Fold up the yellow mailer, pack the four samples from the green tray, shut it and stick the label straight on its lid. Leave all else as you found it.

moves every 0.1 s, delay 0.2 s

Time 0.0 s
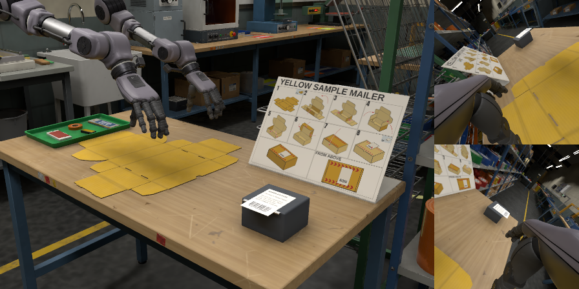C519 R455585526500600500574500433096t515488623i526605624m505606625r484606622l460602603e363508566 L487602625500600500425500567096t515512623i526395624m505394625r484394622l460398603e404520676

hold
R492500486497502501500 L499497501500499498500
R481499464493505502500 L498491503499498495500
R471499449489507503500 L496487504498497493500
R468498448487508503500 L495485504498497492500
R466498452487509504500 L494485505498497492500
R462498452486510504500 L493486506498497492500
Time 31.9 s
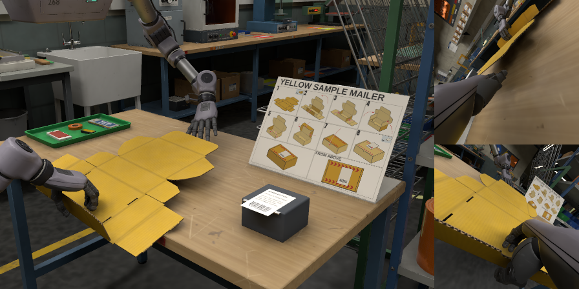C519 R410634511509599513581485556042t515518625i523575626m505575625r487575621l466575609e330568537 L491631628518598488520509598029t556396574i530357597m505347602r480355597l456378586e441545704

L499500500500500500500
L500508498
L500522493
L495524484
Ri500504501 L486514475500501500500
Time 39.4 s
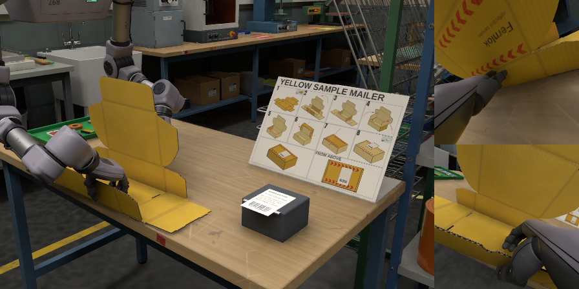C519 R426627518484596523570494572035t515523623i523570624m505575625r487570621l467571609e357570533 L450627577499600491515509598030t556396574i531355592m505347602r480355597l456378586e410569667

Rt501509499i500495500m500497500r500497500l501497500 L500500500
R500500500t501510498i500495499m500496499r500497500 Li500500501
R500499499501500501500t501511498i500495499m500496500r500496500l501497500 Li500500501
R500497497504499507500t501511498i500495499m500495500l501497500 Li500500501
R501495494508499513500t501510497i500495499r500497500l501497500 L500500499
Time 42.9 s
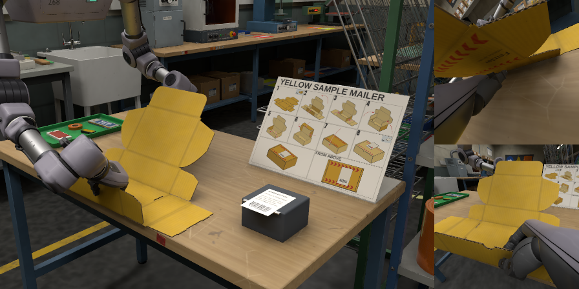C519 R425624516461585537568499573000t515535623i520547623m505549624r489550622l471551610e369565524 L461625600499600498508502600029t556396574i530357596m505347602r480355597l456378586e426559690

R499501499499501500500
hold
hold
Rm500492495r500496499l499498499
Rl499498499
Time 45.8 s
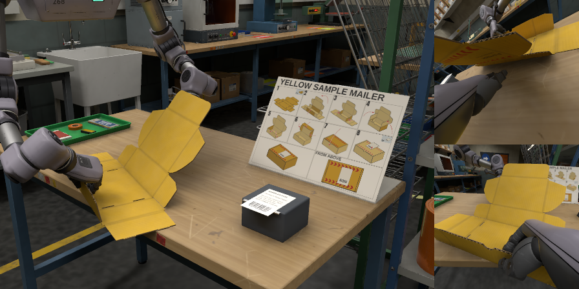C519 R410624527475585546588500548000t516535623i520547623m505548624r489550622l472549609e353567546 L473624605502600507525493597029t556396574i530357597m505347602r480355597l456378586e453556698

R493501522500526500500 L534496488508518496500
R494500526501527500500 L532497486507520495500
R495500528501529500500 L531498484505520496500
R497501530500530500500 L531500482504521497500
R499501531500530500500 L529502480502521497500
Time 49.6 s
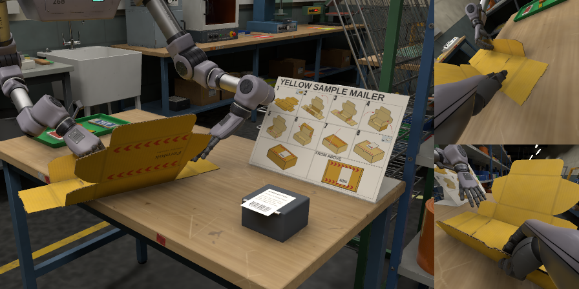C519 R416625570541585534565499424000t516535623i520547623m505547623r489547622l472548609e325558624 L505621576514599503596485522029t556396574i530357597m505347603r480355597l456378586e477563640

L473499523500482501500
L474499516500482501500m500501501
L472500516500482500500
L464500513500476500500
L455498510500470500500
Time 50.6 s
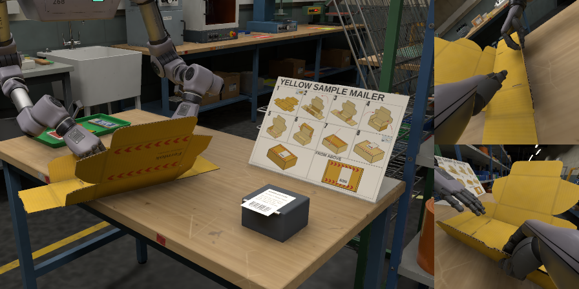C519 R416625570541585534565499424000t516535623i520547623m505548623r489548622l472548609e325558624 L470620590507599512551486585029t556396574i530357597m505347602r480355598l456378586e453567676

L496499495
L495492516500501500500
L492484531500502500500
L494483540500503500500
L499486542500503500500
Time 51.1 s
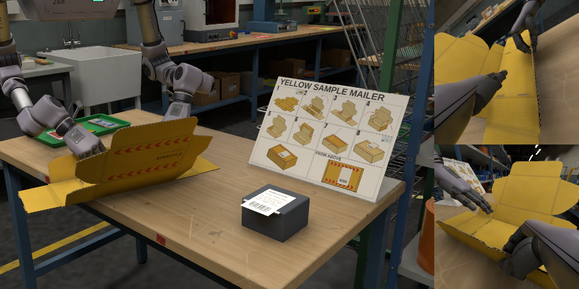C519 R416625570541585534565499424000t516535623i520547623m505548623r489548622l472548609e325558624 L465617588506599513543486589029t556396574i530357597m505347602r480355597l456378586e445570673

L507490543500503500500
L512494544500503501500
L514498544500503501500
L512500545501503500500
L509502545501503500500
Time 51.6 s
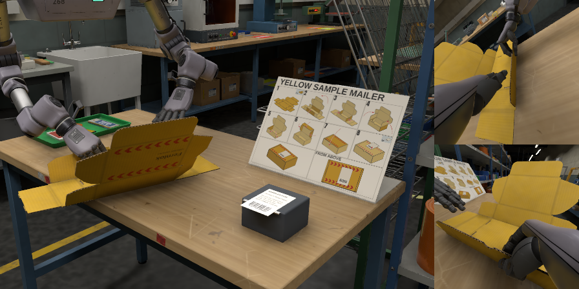C519 R416625570541585534565499424000t516535623i520547623m505548623r489548622l472548609e325558624 L467611610506599512547487587029t556396574i530357597m505347602r480355597l456378586e459554698

L505505544500503500500
L495514536500503500500
L484522524
L478523505500501500500
L481518489
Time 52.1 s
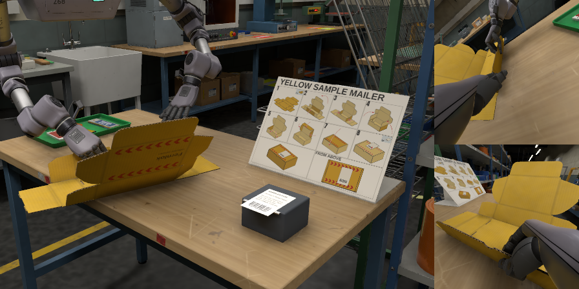C519 R416625570541585534565499424000t516535623i520547623m505548623r489548622l472548609e325558624 L468617632507599512552486584029t556396574i530357597m505347602r480355597l456378586e469530715

L499508475
L517499468500502500500
Rt501529487i499483491 L523495467500508500500
L518496471500514500500
L512498474500516500500
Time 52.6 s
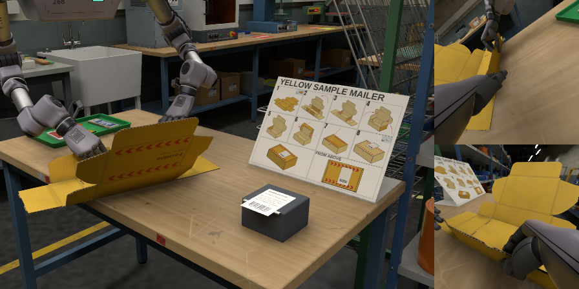C519 R416625570541585533565499424000t516535623i520547623m505548623r489548622l472548609e326558624 L468621622508599511555486583029t556396574i530357597m505347602r480356598l456378586e460544709

L511498472500518500500
L508498463501524500500
L504497456501530500500
L495497458500530500500
L487498465500527500500
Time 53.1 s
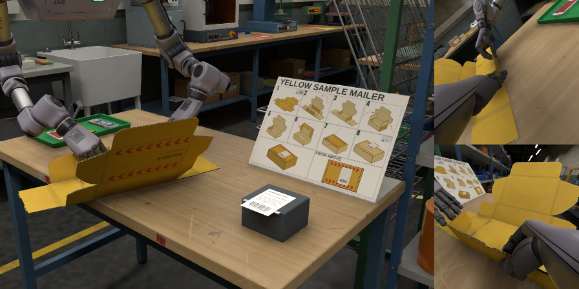C519 R416624570541585533565499424000t515535623i520547623m505548623r489548622l472548609e326558624 L474620605511599508581486557029t556396574i530357597m505348603r480355598l456378586e460561687

Rm500495498 L478500477500521500500m500497497
L473502486500515500500i500498498m500498497
L481502495501508500500m500500499
Rt501523491i499488493m500496498 L493500499501502500500i500497496
Rt501508497i500496498m500499499r500499500 L503493496500497500500i500497496
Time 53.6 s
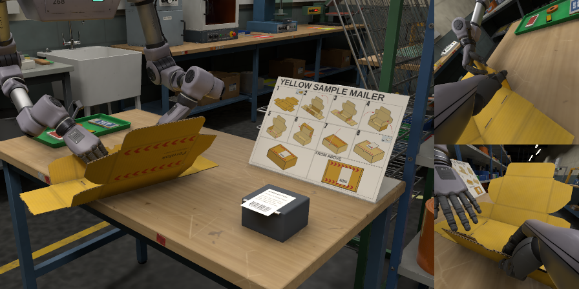C519 R416625570541585534565499424000t515534624i520545623m505548624r489549623l472548609e325558624 L465619590513599502597486520028t556396574i530359599m505346602r480355597l456378586e451572661

Rt501500500i500501500m500501500r500500499 L507486491500493500500i500496496
Rr500501500l500501500 L507485486500492500500m500500501
Rt500501500i500502501l500502500 L502488483500492500500i500500501
Rt500501499i500502500m500501500r500502500 L494496482500492500500i500501501
R499498499500499500500t500500499i500503500m500503500r500502500l499503500 L488504482500492500500
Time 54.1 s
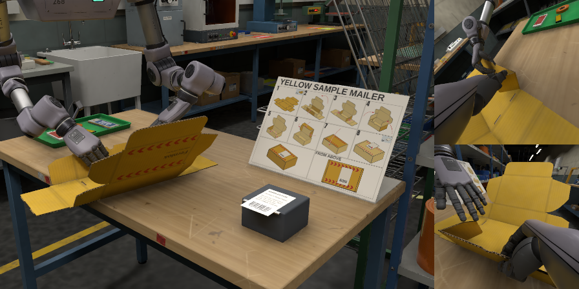C519 R416625570540585534565499424002t515531624i520546623m505549624r489550623l472548608e325558624 L467614586513599504595486528030t556396574i531355595m505346601r480355597l456378586e451572658

R495486496498495501500t500496500i501509501m500509501r499508501l499507500 L484508482499492500500i500499499
R490472491496491502500t500492500i501515502m500517501r499514501l498511501 L482511482499492500500i500499498
R486469489493486502500t500490501i502517502m500516501r499515500l497513501 L482515485500492501500
R484472489491482502500t500490501i502516502m500513501r499514498l497515501 L484520488500492501500i500499499
R481477489491480503500t500490501i501514501m500512501r499513498l497512501 L487524493500492500500i500501501
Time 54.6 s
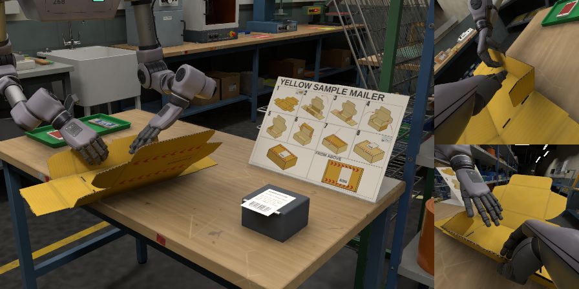C519 R412616567534588533574496433023t515524624i522561624m505564625r488563624l469560609e319559619 L458618576511599506589487543029t556396574i530356596m505347602r480355597l456378586e441574650

R478481489491479503500t500489500i501513500m500512500r499509499l497515500 L489527497499491500500i500501501
R475487488490479502500t500489500i501513500m500513500r499511500l497512500 L490528500499492500500
R473491489490480502500t500490500i501511500m500511500r499511500l498511500 L492527502499493500500
R471492488490480503500l499506500 L495521503499494500500
R472493489491480503500t500498500l499505499 L497513502500496500500
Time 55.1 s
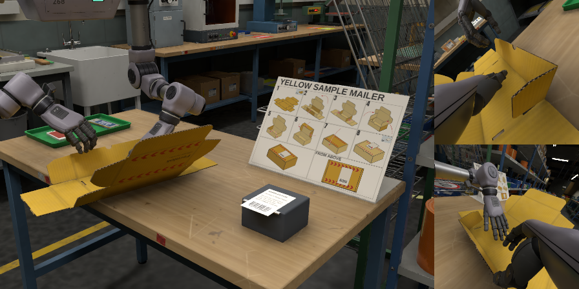C519 R400608562520594527593491464055t515510625i524580625m505581625r486578622l465579610e305559603 L453631574510599507582487555029t556396574i530357597m505347602r480355597l456378586e435574650

R473493489491480503500t500501500r500502500 L499511502500497500500m500501500
R471493488490480503500t500502500 L499512502m500502502
R470494489490480503500l500501500 L499509502501499498500m500504505
R470494489490480503500 L499507502m500503505
R470493489490480503500 Lm500505506r500502502
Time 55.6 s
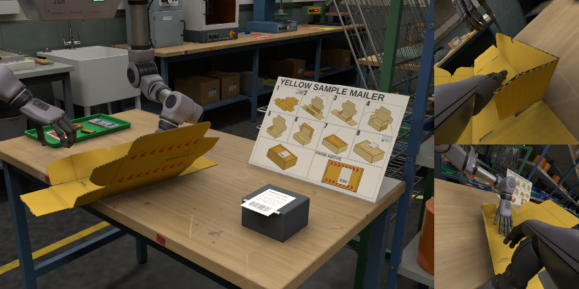C519 R385604555506599514600493501063t515507625i524585625m505585625r486586622l464585609e288550581 L452636575507600505579491561032t556396574i530356596m505342595r480354596l456378586e434574653

R473493490491481503500 Li500502502m500506507
R482496493494488502500 Li500502503m500509511r500503503
R494499497498496501500 Lm500507509
Li500502503m500507509r500502503
Li500501502m500509511
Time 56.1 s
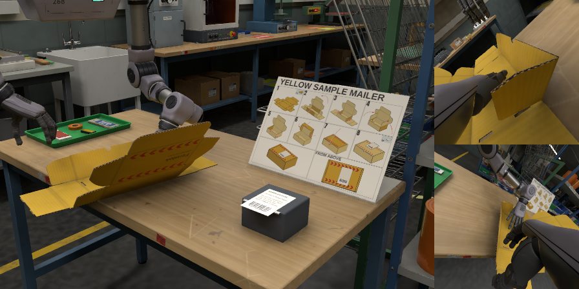C519 R372601550500600500595500531063t515508625i524585625m505585625r486586622l464586609e277534562 L451637575507600504579492561032t556396574i530356596m505342596r480355596l456378586e434574654

Rt501501500i500501500 Li500501501m500510512r500503503
Rt516508501i501510499m500504501r500501500 Li500501501m500511512
Rt544531493i502523496m500519501r499511500l499503499 Li500502502m500511513
Rt555555477i504542485m500543494r497531495l497514495 Li500501501m500512513r500502503
R499500501t538572460i505544477m500552485r495549483l495524488 Lm500512513
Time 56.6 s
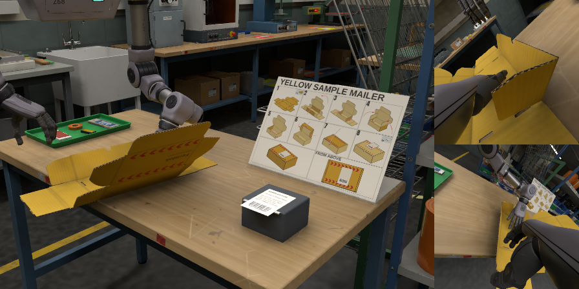C519 R372601550500600500595500531062t533516625i525595625m505591627r486588622l464586609e277535563 L451636574506600504579493561031t556396574i530357598m505343598r480356598l456378586e434574654

Rt500569456i503529481m500542481r496542481l493529480 Lm500513514
Rt485545470i502515488m500522486r498523486l495520484 Li500500499m500514514r500501501
R500500500t485520487i501508492m500510491r499510491 Lm500515515
Rt496504497m500507493r499507493l499506494 Li500500498
R498503500t495503498i500501498m500506494l499504496 Li500500498m500515515
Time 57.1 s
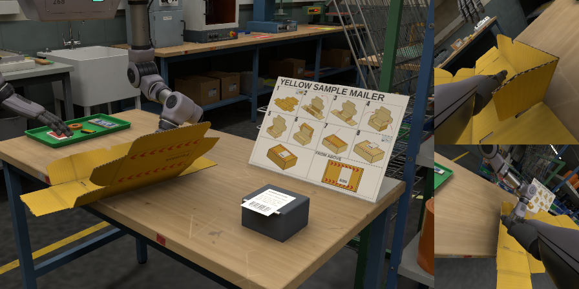C519 R372601550500600500595500531029t561601576i530641600m505647608r481639603l457618589e277535563 L451636574506600503579493561030t556396574i530358599m505344599r480356599l456378586e434574654

R489516501499500502500i500499500 Li500499497m500516515
R480530501498500505500i500503496 Li500498495m500516516r500500499
R475536502498500506500 Li500497494m500517516
R474537501498501506500 Li500497494
R475537501498501506500 Li500499499m500518517r500501501
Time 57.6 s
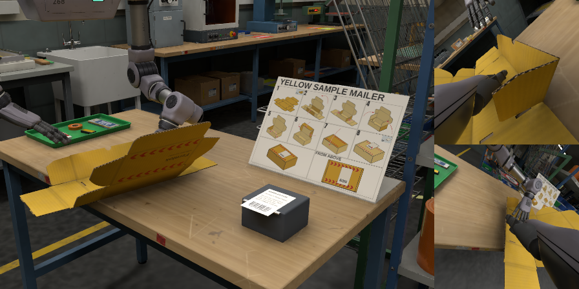C519 R365612550494600498595506531028t556603574i530640602m505653602r480645598l456622585e276536568 L451636574506600503579493561030t556396574i530357596m505344599r480356598l456378586e434574654

R478534501498501506500 Li500502503r500499500
R490518499499504503500 Li500502504m500518518
R501501496500507501500i500499500 Lm500519518
R508492495500509500500i500503496m500499501 Lm500520519
R511491492500507500500
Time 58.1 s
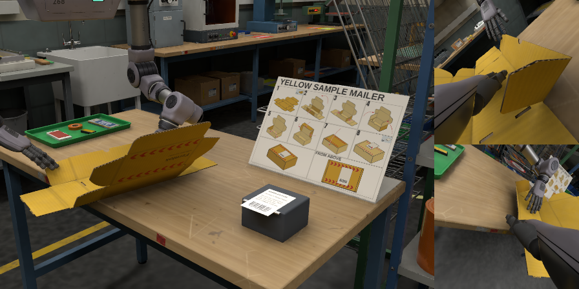C519 R356624550487599497596513526029t556604574i530640601m505654601r480645598l456622585e277538575 L451636574506600503579493561030t556396574i530357596m505344599r480355598l456378586e434574654

R516493478500498501500
R522496463500488500500i501504494 Lm500521519
R525498465500483500500i501504494
R524498475500482500500i501504494 Lm500522519
R524499482500482500500i501504493 Lm500522519
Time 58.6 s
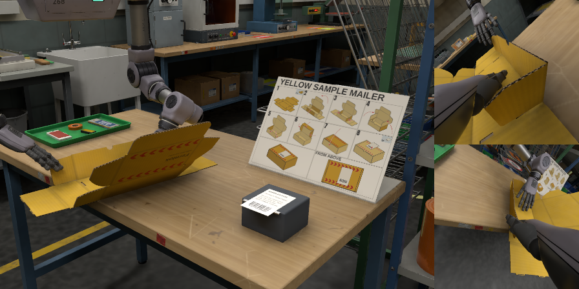C519 R364621539487599496594514530028t556604574i530640601m505653602r480645598l456622585e282544569 L451636574506600503579494561030t556396574i530357597m505345600r480355598l456378586e434574654

R526499483500482500500i501505492 Lm500522519
R535499484499476500500i501504492 Lm500522519
R542498487499470500500
R544498496500470500500i501504491
R540498506500473501500 Lm500522519
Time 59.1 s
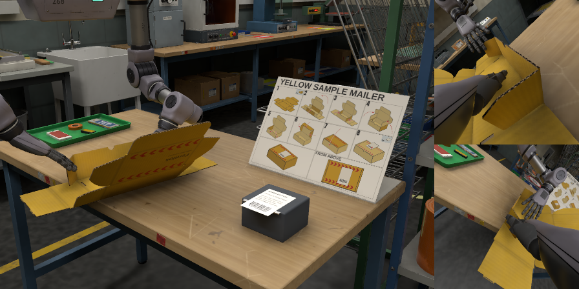C519 R381620527490599490571514569029t556604574i530640599m505655600r480645598l456622585e311564562 L451636574506600502579494561029t556396574i530357597m505346601r480355598l456378586e434574654

R528500517500480501500i501510489m500498503
R520502523500486500500i501512487m500496506
R510503518500493500500i501511490m500493509
R503501507i501512487m500492512
R503492489 Lm500523520
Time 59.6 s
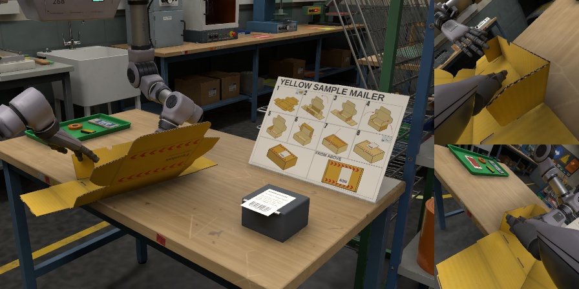C519 R396619533495599488543513590031t556604574i530636601m505662590r480645598l456622585e332572565 L451636574506600503579494561030t556396574i530357597m505346601r480355598l456378586e434574654

R504484474499503501500i502513487m500490514
R498483463499504501500i501512487m500490513
R488487460i500504496m500494507
R482493459500503501500i500497505m500501498
R482499459499503500500i499494509 Lm500524520
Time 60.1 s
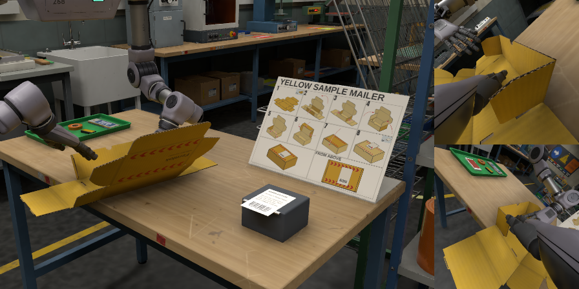C519 R395613521494599488545513588032t556604574i531650587m505651605r480645598l456622585e333570556 L451636574506600503579494561030t556396574i530357597m505346601r480355598l456378586e434574654

R486503457499503500500i499494508
R493507457 Lm500524520
R499509458500502500500
R502511458499502500500
R506513459499502500500
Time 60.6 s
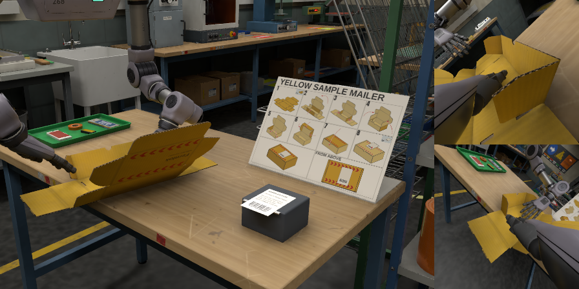C519 R388614498493599489549513586030t556604574i530643597m505653602r480645598l456622585e330563540 L451636574505600502579494561029t556396574i530357597m505346602r480355598l456378586e434574654

R512516462499502500500
R522518469499502500500
R529519479
R529516495499497500500
R525512509499492500500
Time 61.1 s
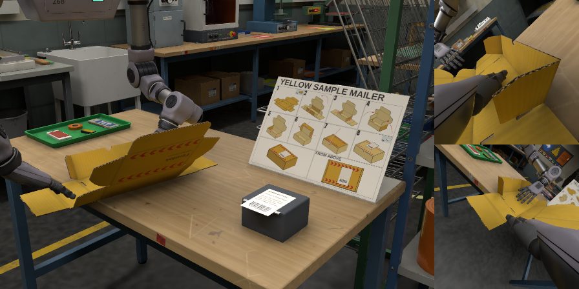C519 R394622478493599489553513584030t556604574i530643597m505653602r480645598l456622585e345556526 L451636574505600502579494561029t556396574i530357597m505347602r480355598l456378586e434574654

R523510517499488500500
R521508518500489500500
R508499518500494500500
R495491521500500500500i500504496 Lm500523519
R484488521i500503497
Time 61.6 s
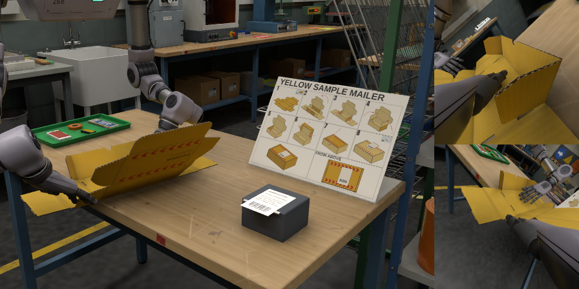C519 R406626483495599487539514591028t556604574i530641599m505653602r480645598l456622585e358555526 L451636574505600502579495561029t556396574i530357597m505347603r480355598l456378586e434574654

R482487520500504500500i500503497
R475491526500510500500 Lm500522519
R468496534501515500500i500502497
R472499536501517500500i500501499 Lm500522519
R483500532501518500500i500499501 Lm500522518
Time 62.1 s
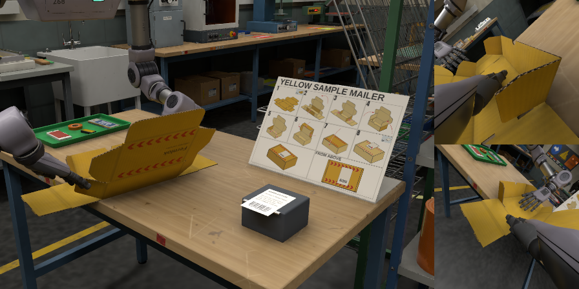C519 R397621494493599487548515586030t556604574i530644596m505653603r480645598l456622585e344562535 L451636574505600502579495561029t556396574i530357597m505347602r480355598l456378586e434574654

R490500530501518500500m500501499 Lm500521518
R491500532501518500500
R495500540500524500500
R501499547500530500500m500502498 Lm500521517
R509498546501530499500
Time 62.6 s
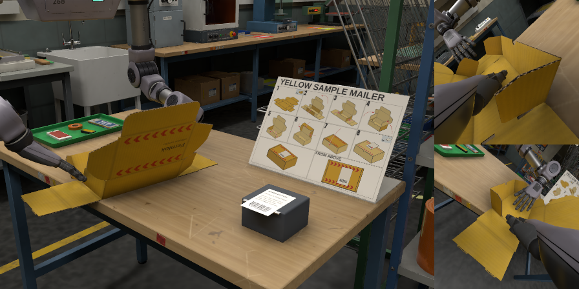C519 R389620514488599491579515560030t556604574i530643597m505653603r480645598l456622585e320566554 L451636574505600502579495561029t556396574i530357597m505347603r480355598l456378586e434574654

R517498536501526499500
R527499523501521499500
R532501513500516500500m500501498 L501508505506500495500m500520517
R523500504500508500500
R508498503m500501499 L501508504
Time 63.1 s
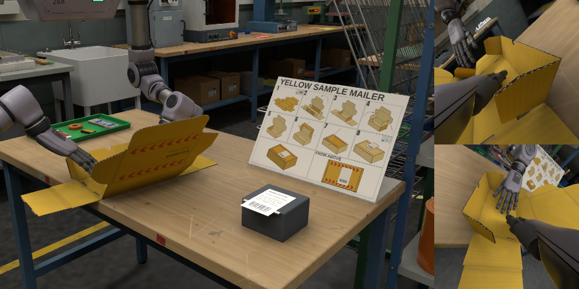C519 R397620531486599497597514522030t556604574i530643597m505654602r480645598l456622585e317568570 L451636574505600502579495562029t556396574i530357597m505347602r480355598l456378586e434574654

R493489510500494500500
R488482521500487499500m500500501 L501504504
R500490527500485499500m500499501 L503480505
R516506530501485500500 L507452506
R528521525501485500500 L518438510505503495500m500507505
